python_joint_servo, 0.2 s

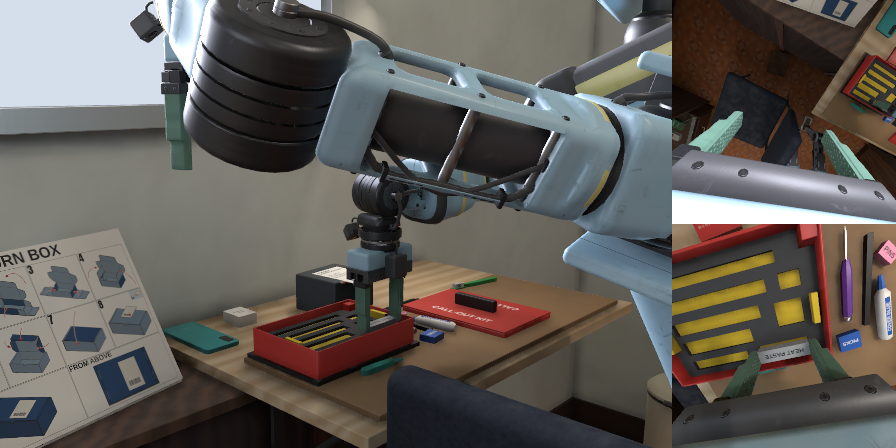R joints 100 28 -84 94 -104 89 79, 513 -114 71, 0 0 -100, -24 -97 0, 67. L joints 132 49 -76 94 -76 115 -131, 490 296 376, 1 0 -100, 0 -100 0, 110. Torso joints 417. Base. Camera 3 867 438, 51 -84 -19, -86 -52 -1
right.servo_j([1.745, 0.485, -1.470, 1.635, -1.814, 1.560, 1.386])
right.gripper.move(0.067)
left.servo_j([2.310, 0.858, -1.329, 1.640, -1.333, 2.011, -2.281])
left.gripper.move(0.110)
torso.move(0.417)
base.move(0.000, 0.000, 0.000)

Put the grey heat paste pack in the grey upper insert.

right.servo_j([1.736, 0.483, -1.475, 1.629, -1.822, 1.551, 1.383])
right.gripper.move(0.066)
